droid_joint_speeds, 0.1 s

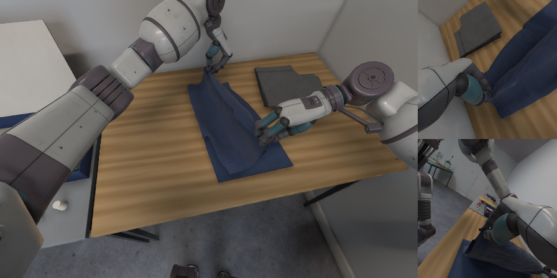R joints 64 56 -51 116 125 -68 -70, 482 -99 196, -18 43 -88, -31 83 47, 0, tips 21 54 151, 29 71 154, 6 68 153. L joints 84 18 -48 65 56 -94 -36, 845 122 121, -16 42 -89, -34 83 45, 0, tips 18 -55 151, 29 -69 155, 6 -69 155. Torso joints 479. Base. Head 10 58. Camera 184 12 646, 52 9 -85, 17 -98 0

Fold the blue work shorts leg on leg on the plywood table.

[-0.14, 0.03, 0.06, -0.15, 0.11, -0.07, -0.30, 1.00, 0.000, 0.000, 0.000, 0.000, 0.000, 0.000, 0.000, 0.000, 0.000, 0.00, -0.08, -0.02, -0.12, -0.03, 0.07, -0.02, 1.00, 0.000, 0.000, 0.000, 0.000, 0.000, 0.000, 0.000, 0.000, 0.000, 0.000, 0.000, 0.000, 0.00, 0.00, 0.00]
